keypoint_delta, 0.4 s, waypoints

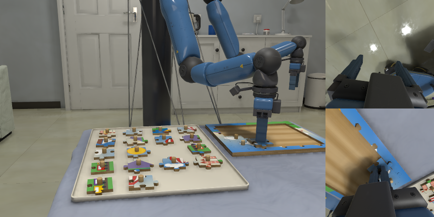R 294 286 820, 0 100 0, -38 0 -93, 11. L 700 249 1533, 0 100 0, -53 0 -85, 94. Base. Camera 322, 0 24 97, 100 0 0

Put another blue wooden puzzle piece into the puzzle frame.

R500504500496501490504501510 B500500500
